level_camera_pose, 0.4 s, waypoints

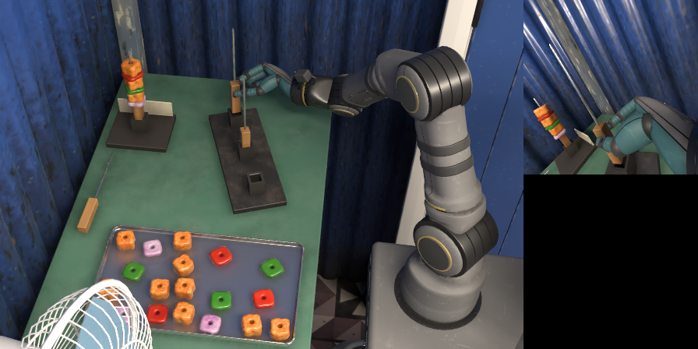R -48 931 1080, -94 28 -21, -22 -2 98, 5, tips 14 26 104, 14 49 106, 5 38 53. Base. Camera 1814, 0 74 68, 100 0 0
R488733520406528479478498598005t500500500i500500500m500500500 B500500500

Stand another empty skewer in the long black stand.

R488735520406528480478498598000t502525489i505475487m500499501
